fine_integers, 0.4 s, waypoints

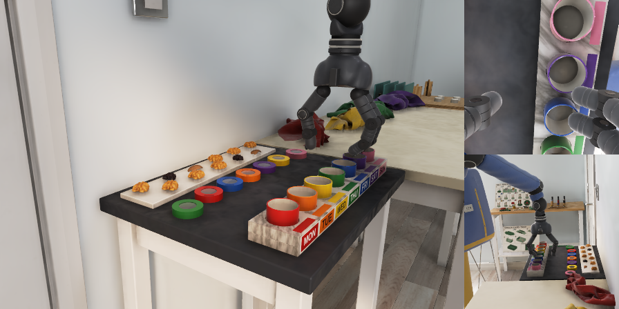R 638 -53 79, 0 0 -100, -93 -38 0, 75, tips 0 -56 177, 15 41 172, -15 41 171. Camera 122 525 274, 81 -51 -28, -53 -85 1
63813,-5346,7858,26049,-17533,-35,7451,0,-5606,17683,1517,4129,17189,-1517,4060,17100

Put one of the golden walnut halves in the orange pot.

64682,-2924,7819,25967,-17654,-53,5014,0,-3794,16183,1517,3352,16034,-1517,3315,16002
